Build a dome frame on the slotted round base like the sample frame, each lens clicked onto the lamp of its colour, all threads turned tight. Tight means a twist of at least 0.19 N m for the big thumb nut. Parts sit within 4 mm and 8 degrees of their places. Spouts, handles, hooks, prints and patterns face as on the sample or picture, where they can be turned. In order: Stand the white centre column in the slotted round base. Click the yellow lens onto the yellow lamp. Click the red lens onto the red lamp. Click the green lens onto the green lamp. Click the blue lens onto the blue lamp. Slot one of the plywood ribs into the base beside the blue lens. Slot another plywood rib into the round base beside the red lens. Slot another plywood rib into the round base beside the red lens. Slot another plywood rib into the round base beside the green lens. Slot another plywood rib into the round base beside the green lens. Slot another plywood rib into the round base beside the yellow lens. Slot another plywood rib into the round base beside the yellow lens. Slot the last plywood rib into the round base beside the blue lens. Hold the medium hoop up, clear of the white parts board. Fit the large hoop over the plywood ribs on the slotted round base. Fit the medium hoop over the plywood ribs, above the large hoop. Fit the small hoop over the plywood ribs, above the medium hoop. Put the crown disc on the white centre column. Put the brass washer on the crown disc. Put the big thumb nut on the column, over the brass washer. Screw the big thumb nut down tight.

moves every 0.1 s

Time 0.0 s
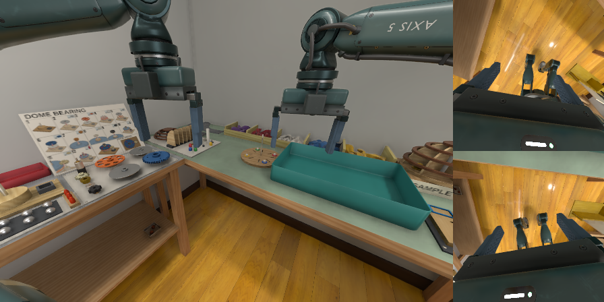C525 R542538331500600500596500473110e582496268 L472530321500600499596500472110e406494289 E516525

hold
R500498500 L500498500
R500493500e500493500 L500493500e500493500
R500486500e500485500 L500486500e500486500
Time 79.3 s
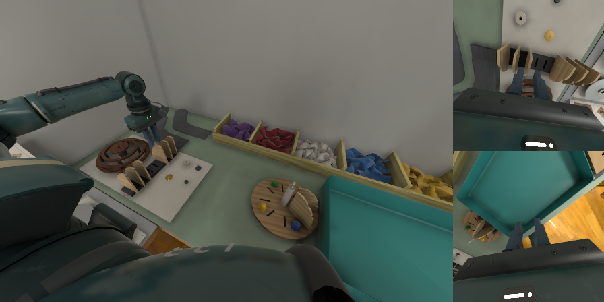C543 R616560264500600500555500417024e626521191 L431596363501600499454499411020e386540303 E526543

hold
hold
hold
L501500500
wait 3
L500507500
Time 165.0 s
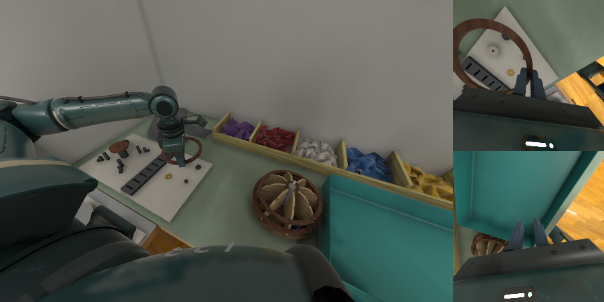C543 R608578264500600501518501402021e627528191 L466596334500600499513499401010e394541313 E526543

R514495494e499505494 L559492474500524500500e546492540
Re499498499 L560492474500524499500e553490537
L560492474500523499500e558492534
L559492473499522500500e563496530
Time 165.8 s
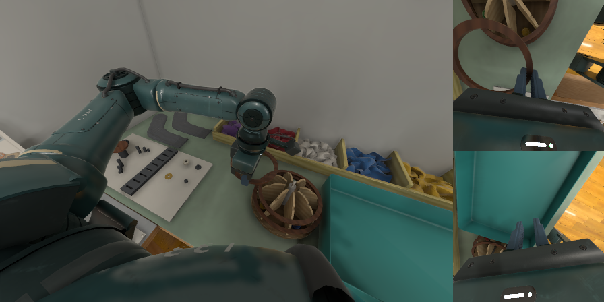C543 R612576263501600501517501402021e627529189 L517589310499600499452499412010e446536336 E526543

L554497476500509499500
L548501479
L538510483e539501493
L527520488
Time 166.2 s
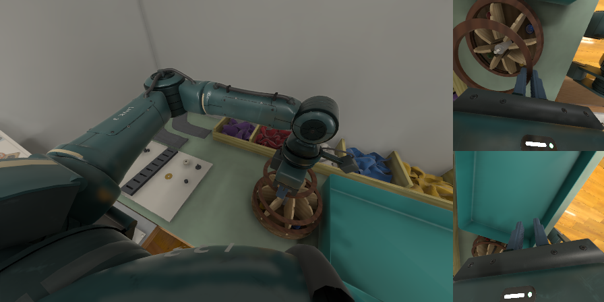C543 R612576263501600501517501402021e627529189 L537590301499600499445499417010e469536334 E526543

L514525494
L505524498
L501515500
hold
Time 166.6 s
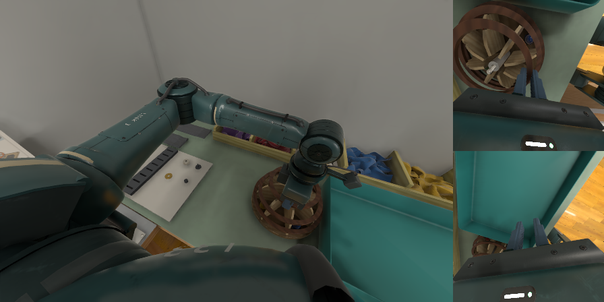C543 R612576263501600501517501402021e627529189 L541598299500600499445499416010e473540333 E526543

hold
hold
L499502501500500501500
L499504501
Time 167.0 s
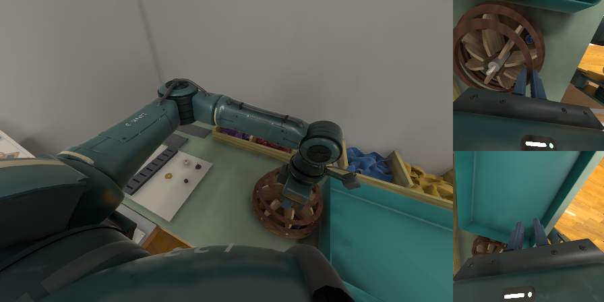C543 R612576263501600501517501402021e627529189 L541599299499600499445499416010e473540333 E526543

L500506501
L500506501
L500506500
L500506500
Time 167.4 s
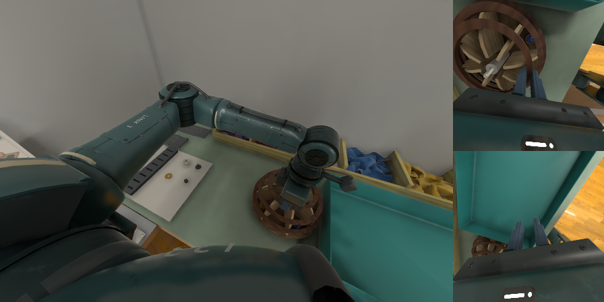C543 R612576263501600501517501402021e627529189 L541602299499600499445499416010e473541333 E526543

L500506500
L500505500
hold
hold
L500501500500500500511
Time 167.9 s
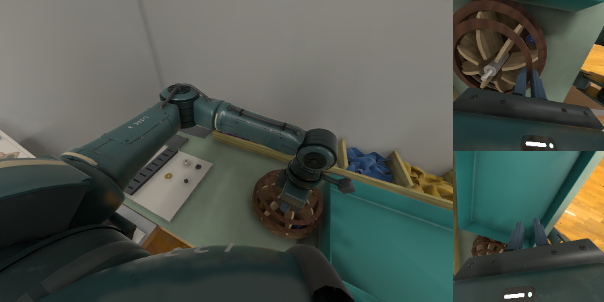C543 R612576263501600501517501402021e627529189 L541603299499600499445499416010e473542333 E526543

hold
hold
hold
L500499500
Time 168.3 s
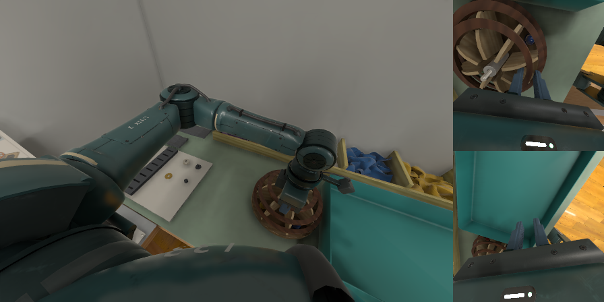C543 R612576263501600501517501402021e627529189 L541603299499600499445499416021e473543333 E526543

L500491500
L500481500
L500467500
L498457501
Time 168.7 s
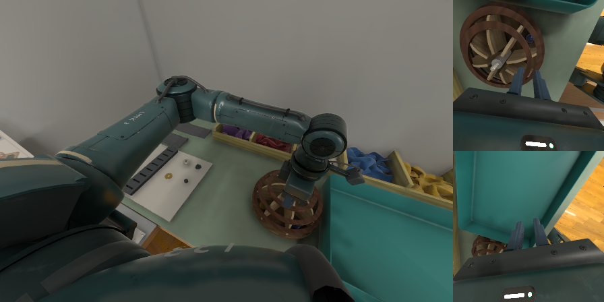C543 R612576263501600501517501402021e627529189 L541593299499600499445499416021e473539333 E526543

L491459504
L483468508
L472483513e470489506
L462496518500499500540
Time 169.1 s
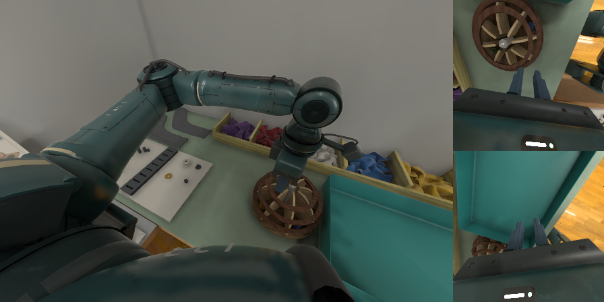C543 R612576263501600501517501402021e627529189 L532582304499600500445499416023e465532335 E526543

L451505523500499500540
L443509526500500500540
L440510528500500501540
R500500500 L440510528500499501540e430508489
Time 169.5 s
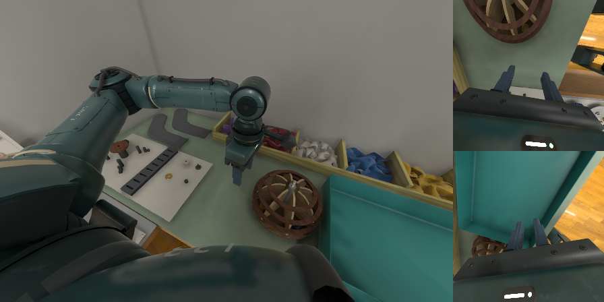C543 R612576263501600501517501402021e627529189 L508586315500600499446499416059e439536336 E526543

L440510528500499501535e431507482
L440510528e433504475
L440510528
L440510527
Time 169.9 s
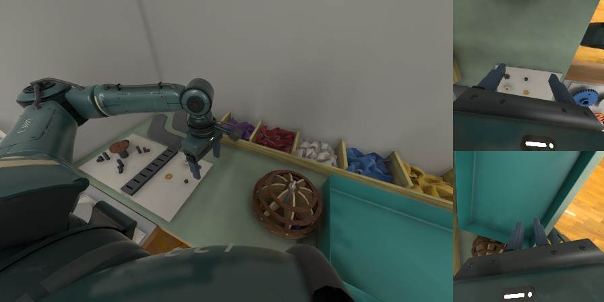C543 R612577263501600501517501402021e627529189 L483590328500600499446499416089e410538325 E526543

L440510527500499501500
L439510528
L440510528
L440510528
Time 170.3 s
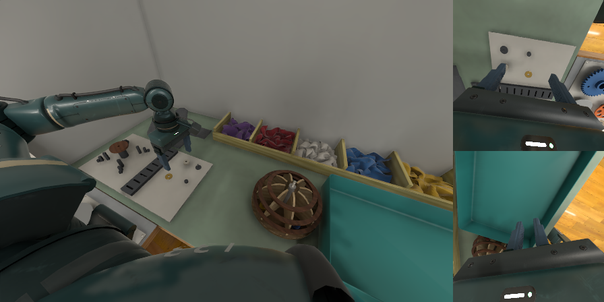C543 R612577263501600501517501402021e627529189 L457595340500600499447499415089e391540309 E526543

L440510528500499500500
L440510527
L440510527
L440510528
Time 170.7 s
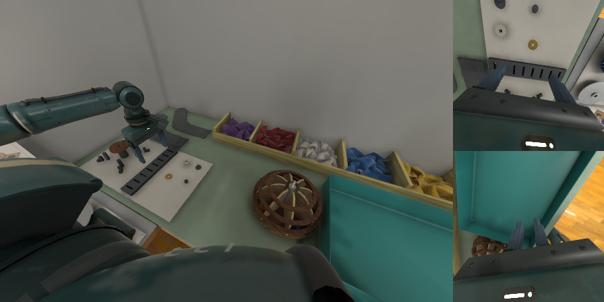C543 R612577263501600501517501402021e627529189 L431599352501600499448499415089e382540296 E526543

L441509528
L441509527
L441510528501499500500
L441510528
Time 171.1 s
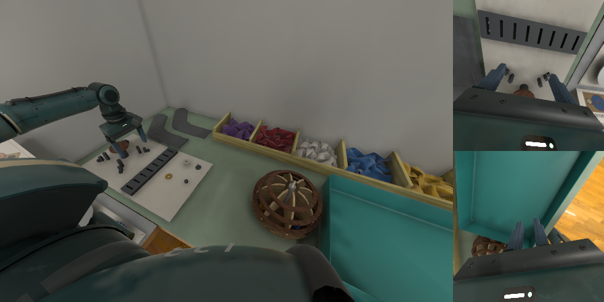C543 R612577263501600501517501402021e627529189 L405603364501600499449500414089e380540293 E526543

L443510528
L447509526
L459507520
L473505514
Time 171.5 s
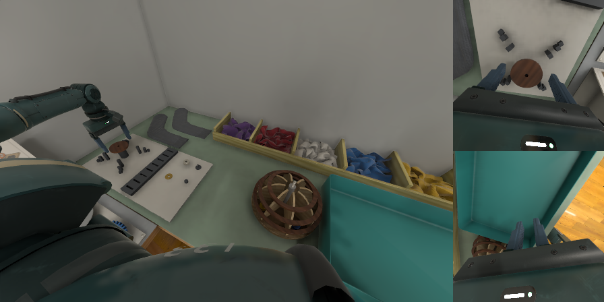C543 R612576263501600501517501402021e627529189 L385607374501600500449500414089e383541298 E526543

L487503508
hold
hold
hold
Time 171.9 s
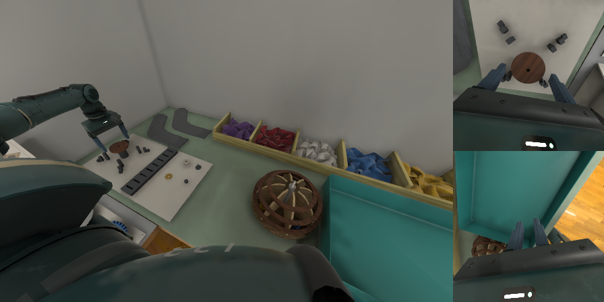C543 R612577263501600501517501402021e627529189 L383607375500600500449500414089e384542300 E526543

hold
hold
L501499501
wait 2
L500500501
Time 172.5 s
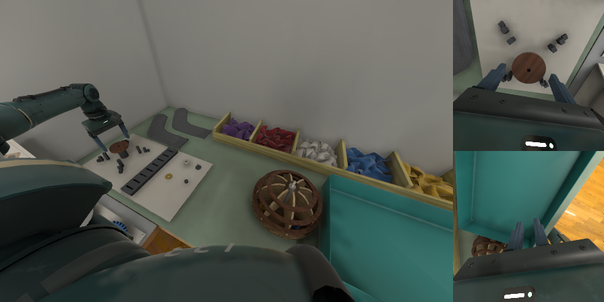C543 R612577263501600501517501402021e627529189 L383607375500600500449500414089e384542300 E526543

hold
hold
L500504500
L499508499
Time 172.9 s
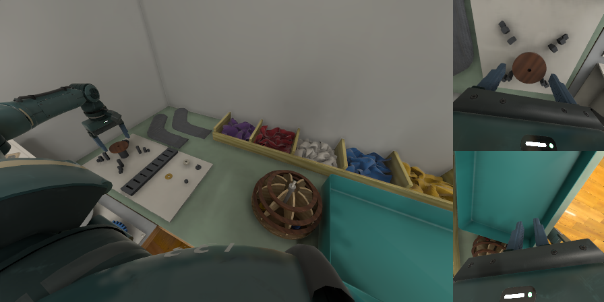C543 R612577263501600501517501402021e627529189 L383607376500600500449500414089e385542301 E526543

L499511499
L500510500
L501508500
L500505500
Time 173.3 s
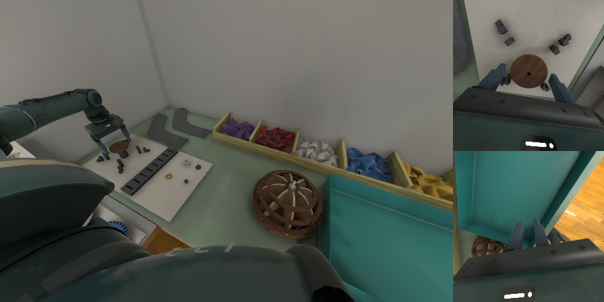C543 R612577263501600501517501402021e627529189 L383612375500600500449500414089e385542301 E526543

hold
hold
L500500500499499500480
hold
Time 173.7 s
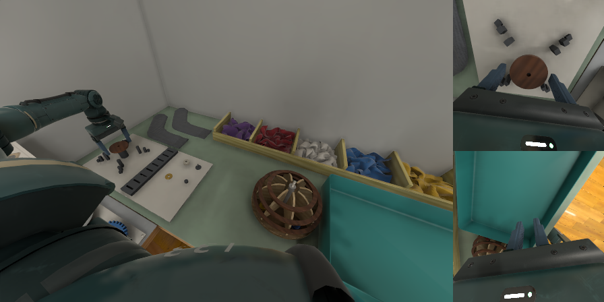C543 R612577263501600501517501402021e627529189 L383612375500600500449500414084e385542301 E526543

L500500501500500500500
hold
hold
hold
L501500500500500500494
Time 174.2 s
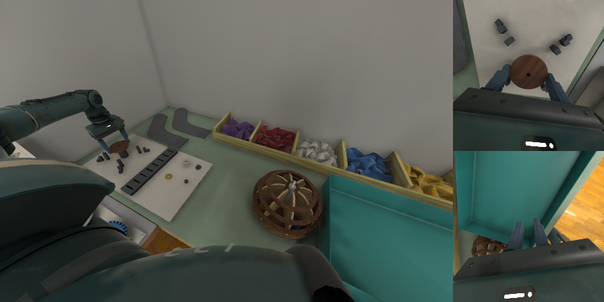C543 R612577263501600501517501402021e627529189 L383612376500600500449500414073e385542302 E526543

L500499500
L500491499
L501482499
L507475497
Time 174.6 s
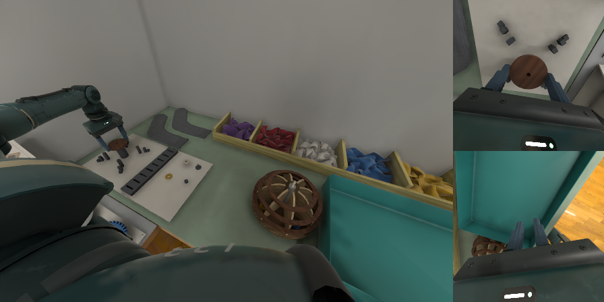C543 R612577263501600501517501402021e627529189 L384607375500600500449500414073e385542301 E526543

L516472494
L529478489
L542486485
L553491482
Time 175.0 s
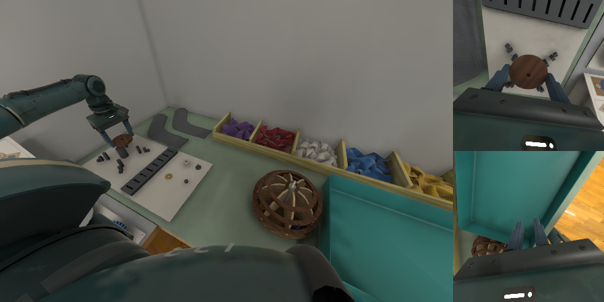C543 R612577263501600501517501402021e627529189 L398599370500600500449500414073e382540297 E526543

L559493479
L562493478
L563493478500499499500
L564493478
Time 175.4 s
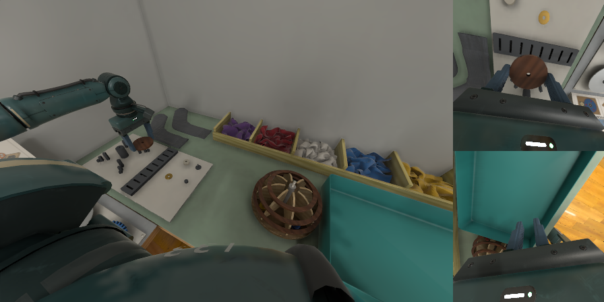C543 R612577263501600501517501402021e627529189 L424595360500600500450500413073e382540296 E526543

L563493478
L563493478
L563493478499499500500e518503528
L563493479e523502532
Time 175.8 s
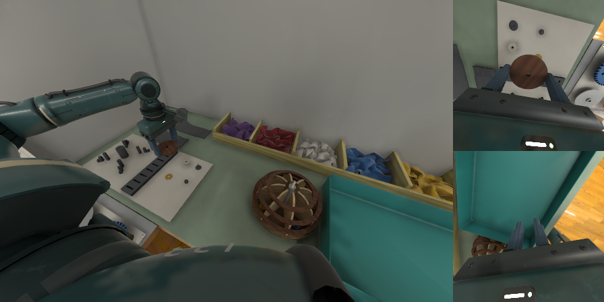C543 R612577263501600501517501402021e627530189 L451593350500600500451500413073e388542305 E526543

L563493479e527503533
L563493478e533502535
L563492478
L563492478500499499500
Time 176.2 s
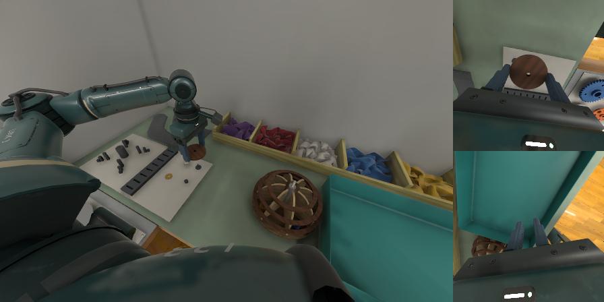C543 R612576263501600501517501402021e627529189 L477589340500600499451499413073e402542320 E526543

L563493478
L562493478
L562492478e559495525
L563492478
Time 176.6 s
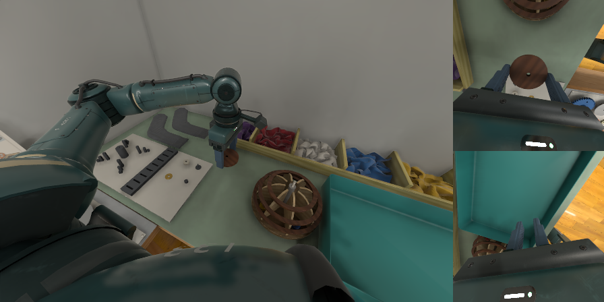C543 R612576263501600501517501402021e627529189 L504586331500600499452499413073e426542333 E526543

L563492478499499499500
L563492478
L562492478
L560493479
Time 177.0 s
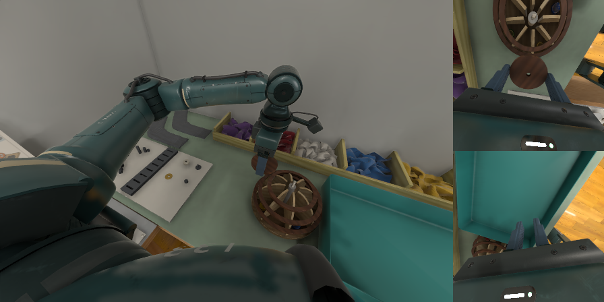C543 R612576263501600501517501402021e627529189 L530582321500600498452499412073e454540336 E526543

L556495480e557491492
L546503484
L534511488
L521519493
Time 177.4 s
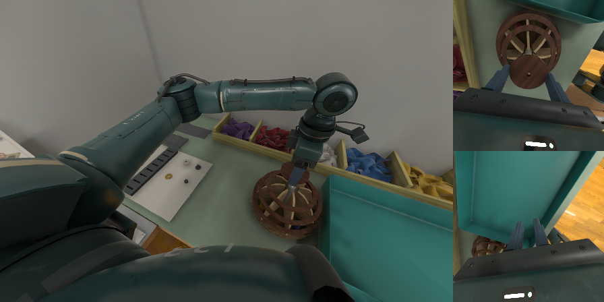C543 R612577263501600501517501402021e627529189 L548585314500600499452499412073e474539333 E526543

L511522497
L504515499
hold
hold
hold
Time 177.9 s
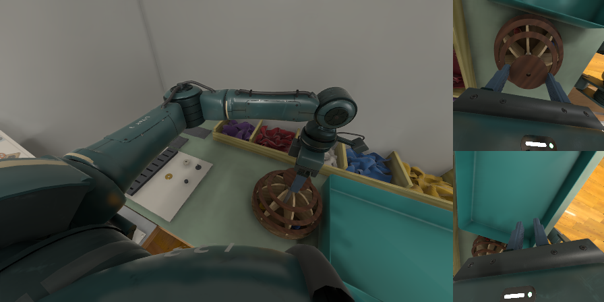C543 R612577263501600501517501402021e627529189 L550590314500600499452499412073e477542332 E526543

hold
L499502500500499500500
L499505500
L500506501
L500506501
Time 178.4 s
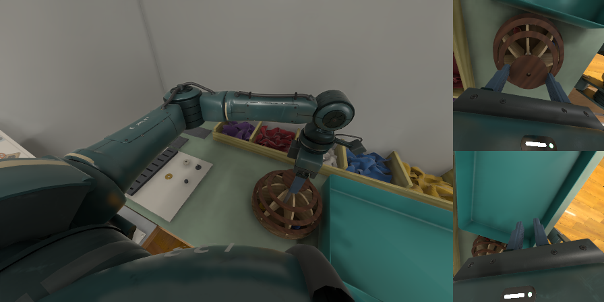C543 R612577263501600501517501402021e627529189 L550591314500600499453499412073e476543332 E526543

L500508500
L500510500
L500512500
L500512500
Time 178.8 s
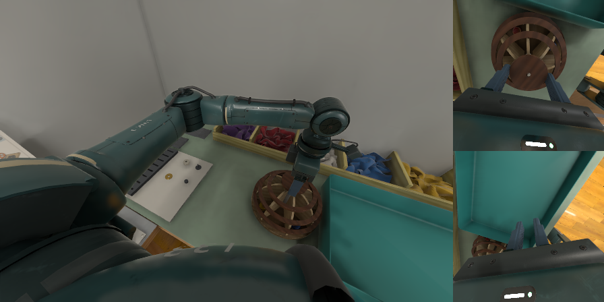C543 R612577263501600501517501402021e627529189 L550596314500600499453499412073e476545332 E526543

L500509500
L500506500
hold
hold
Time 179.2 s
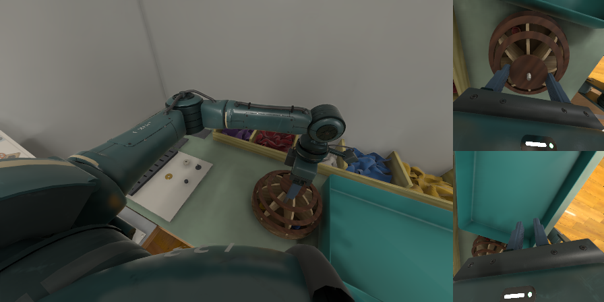C543 R612577263501600501517501402021e627529189 L550598314500600499453499412073e476546332 E526543

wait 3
L500501500
hold
hold
L500501500500500500511
hold
hold
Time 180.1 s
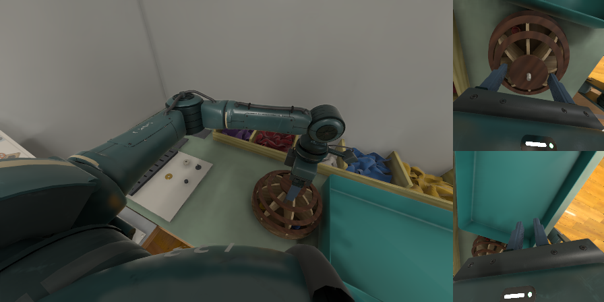C543 R612577263501600501517501402021e627529189 L550599314500600499453499412084e476547332 E526543

hold
L500495500
L500487500
L497479501
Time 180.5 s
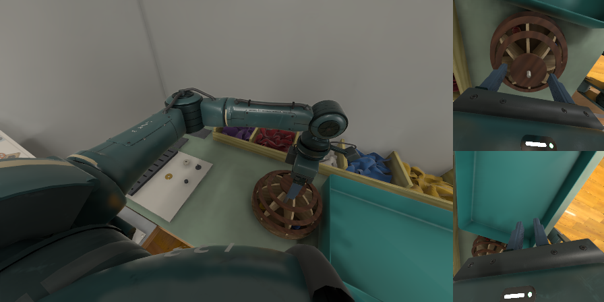C543 R612577263501600501517501402021e627529189 L550595313500600499453499412084e476545332 E526543

L491472502
L482474505
L473484507e473490508
L462498510
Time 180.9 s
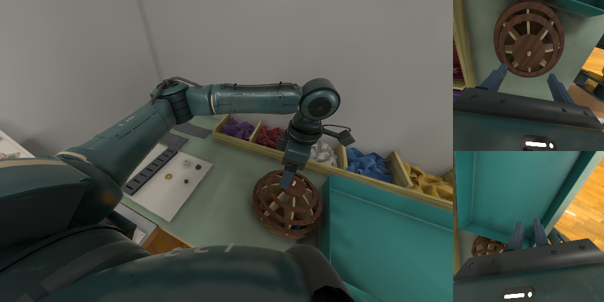C543 R612577263501600501517501402021e627529189 L541586316501600499453499412084e469541334 E526543

L452509513
L445516515500500501461
L442518516
L440519516
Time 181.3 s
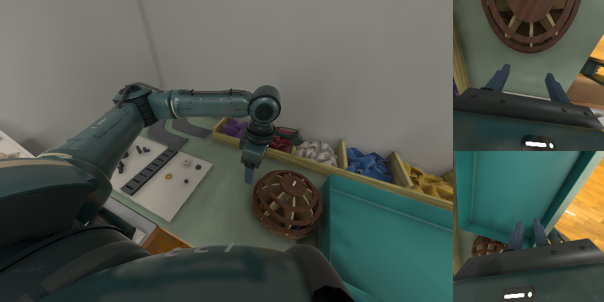C543 R612577263501600501517501402021e627529189 L517593323500600499453499412069e446544336 E526543

L440519516e436506489
L440518516e436503483
L440518517e439503478
L440519517e441502473
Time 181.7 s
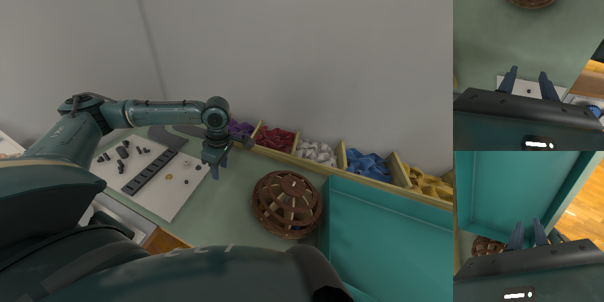C543 R612577263501600501517501402021e627529189 L492601330501600499453499412045e419547330 E526543

L440518516e446498469
L440517516
L440518516
L440519516
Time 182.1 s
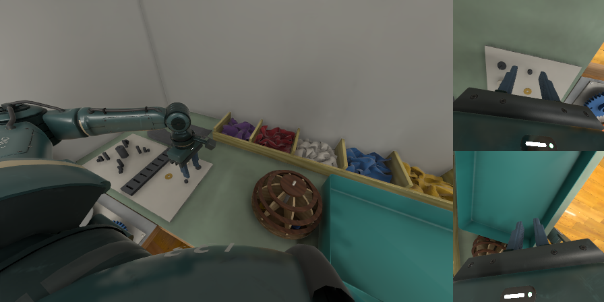C543 R612576263501600501517501402021e627529189 L466609337501600499453499412045e397545315 E526543

L441518516
L446518515
L455518512
L469520508
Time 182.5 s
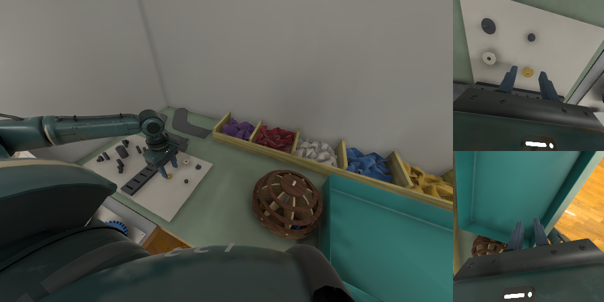C543 R612576263501600501517501402021e627529189 L445617343501600499453499412045e385543302 E526543

L483521505
L493517503
L498509501
hold
